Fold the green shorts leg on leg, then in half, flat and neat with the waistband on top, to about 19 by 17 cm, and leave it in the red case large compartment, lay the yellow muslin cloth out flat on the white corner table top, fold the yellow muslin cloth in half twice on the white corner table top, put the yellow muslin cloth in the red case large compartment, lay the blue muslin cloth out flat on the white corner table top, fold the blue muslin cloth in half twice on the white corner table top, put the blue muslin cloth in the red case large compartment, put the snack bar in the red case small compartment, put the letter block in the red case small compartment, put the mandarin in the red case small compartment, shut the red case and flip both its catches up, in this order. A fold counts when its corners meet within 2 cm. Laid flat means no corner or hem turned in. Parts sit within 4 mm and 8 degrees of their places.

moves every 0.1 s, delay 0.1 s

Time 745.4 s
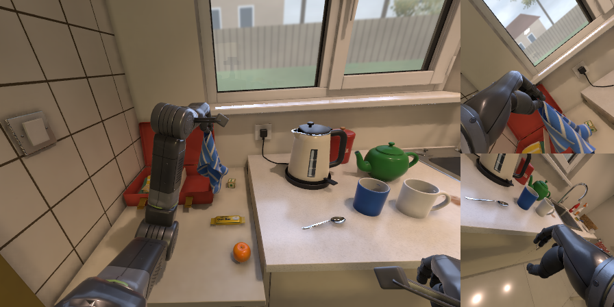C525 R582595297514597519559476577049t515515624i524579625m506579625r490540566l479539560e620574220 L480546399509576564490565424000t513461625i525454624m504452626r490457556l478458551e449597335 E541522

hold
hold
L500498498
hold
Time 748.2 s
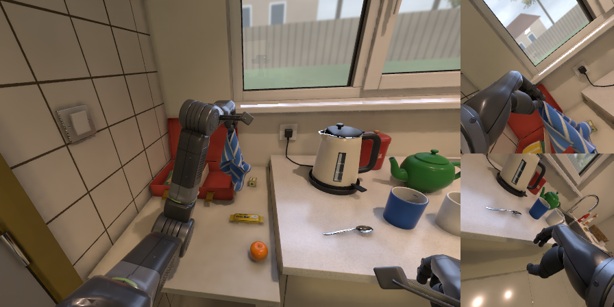C525 R581595297514597519558476578049t515515624i524579625m506579625r490540566l479539560e620574221 L500546402517577562479564426000t513461625i525454624m504452626r490457556l478458551e459595336 E541522

L520499499501504499500 B501496519
L522498499501504500500 B501496519
L522498499500504500500 B501495520
L523498498500504500500 B501495521
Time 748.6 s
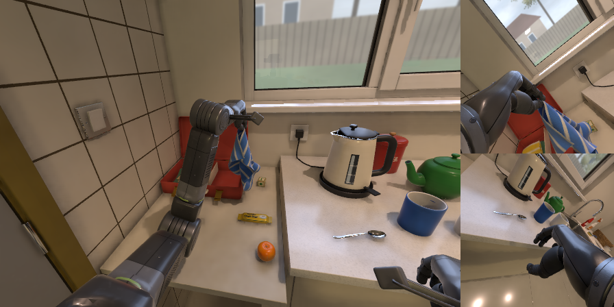C525 R581595298514597519558476578049t515515624i524579625m506579625r490540566l479539560e620574222 L508546403520577561476564427000t513461625i525454624m504452626r490457556l478458551e464594337 E541522

L524498498500505500500 B501495521
L525499498500505500500 B501495521
L525499498500505499500 B501495522
L525498496501505499500 B501495523
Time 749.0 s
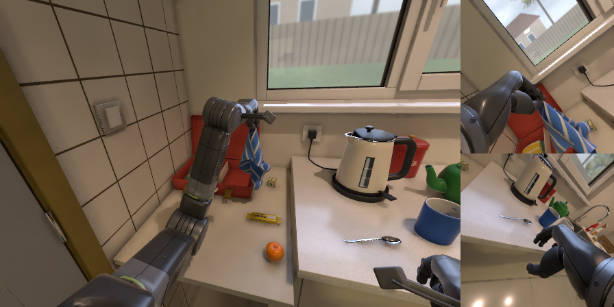C525 R578595299514597519558476578049t515515624i524579625m506579625r490540566l479539560e616575222 L517546404525577559471564429000t513461625i525454624m504452626r490457556l478458551e466594338 E541522

L525498496501505500500 B501495523
L525498496500505500500 B501495523
L527498495500505500500 B502494524
L527499495500505500500 B502494524
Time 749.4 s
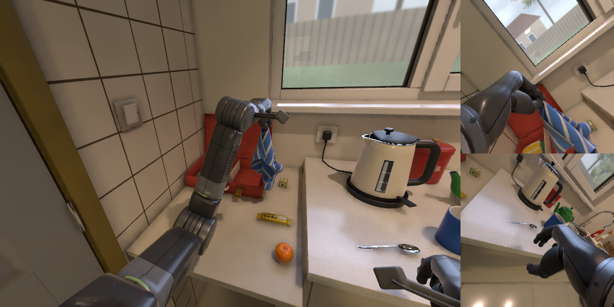C525 R578595299514597519558476578049t515515624i524579625m506579625r490540566l479539560e617575222 L527546403529577557466564431000t513461625i525454624m504452626r490457556l478458551e471592338 E541522

L528499494500505500500 B501495524
L527498494500506500500 B501495524
L526498493501506499500 B501494525
L527499493501505500500 B501494525
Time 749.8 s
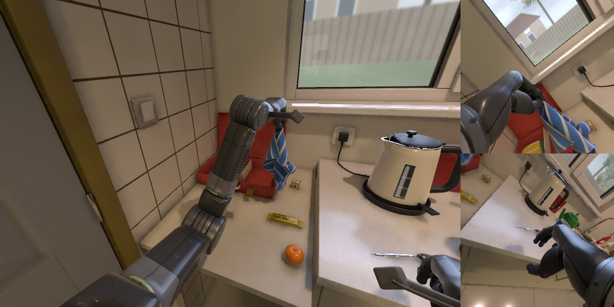C525 R578595298514597519559476577049t515515624i524579625m506579625r490540566l479539560e616575222 L538546401533577555460564434000t513461625i525454624m504452626r490457556l478458551e477591337 E541522

L528499492500505500500 B501494526
L527498492500505500500 B502494525
L527499491500506499500 B502494525
L528498491501506499500 B502494525
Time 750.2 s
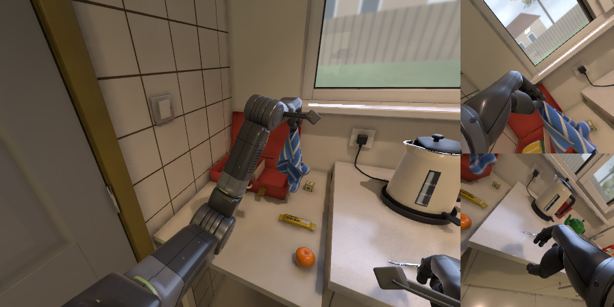C524 R579594296514597519559476577049t515515624i524579625m506579625r490540566l479539560e617573220 L551545396537577552455564438000t513461625i525454624m504452626r490457556l478458551e484588334 E541522

L527498490500506500500 B501494526
L526498489500505500500 B501494526
L526499488500505500500 B501495525
L526499489500505500500 B501494525
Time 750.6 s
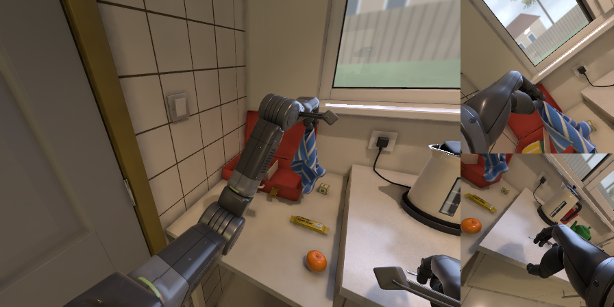C524 R578594296514597519559476577049t515515624i524579625m506579625r490540566l479539560e616573220 L562545392541577549451564441000t513461625i525454624m504452626r490457556l478458551e489586333 E541522

L526499489500506500500 B501494525
L525498488500506499500 B502494526
L525498487501506499500 B502495525
L525499488501505500500 B501494525
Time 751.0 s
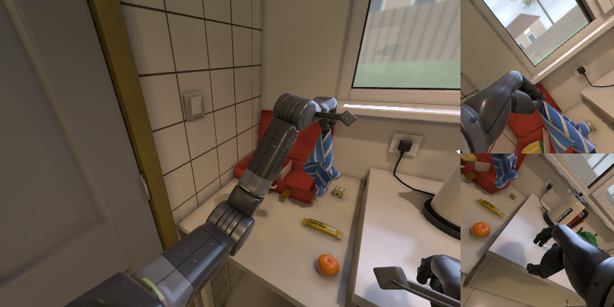C525 R578594297514597519558476578049t515515624i524579625m506579625r490540566l479539560e616574221 L571545389545577546447564445000t513461625i525454624m504452626r490457556l478458551e493585331 E541522

L524499486500505500500 B501494524
L523498485500505500500 B502494524
L523499485500505500500 B502495524
L523499487500505500500 B501495524
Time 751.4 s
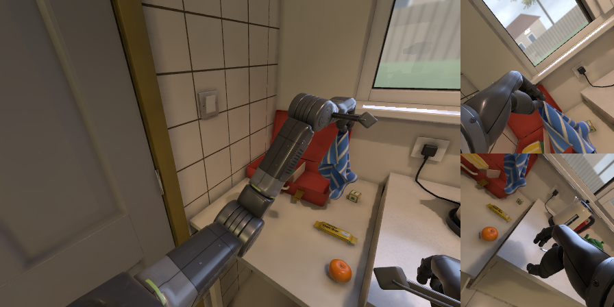C525 R578594297514597519558476578049t515515624i524579625m506579625r490540566l479539560e616574221 L582545384548577543443564449000t513461625i525454624m504452626r490457556l478458551e498583329 E541522

L522498487500505499500 B501495524
L520498486500505499500 B501495523
L520499485500505500500 B501495522
L520499485500505500500 B501495522
